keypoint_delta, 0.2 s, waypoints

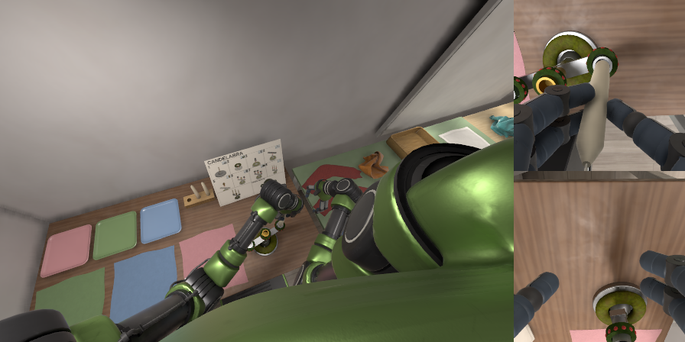R 263 841 346, -19 98 -8, 42 0 -91, 63, tips 0 -41 145, 12 39 147, -12 40 147. L 113 750 252, -6 100 1, 98 6 16, 7, tips 0 13 145, 12 -12 146, -12 -11 146. Base. Head -20 58. Camera 1039, 0 85 53, 100 0 0

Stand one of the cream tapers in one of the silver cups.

R500500500498500504502500495t500500500i500501500m500501500 L499503500495499498508500500t500493497i500509497m500505498 B499500500 E499500
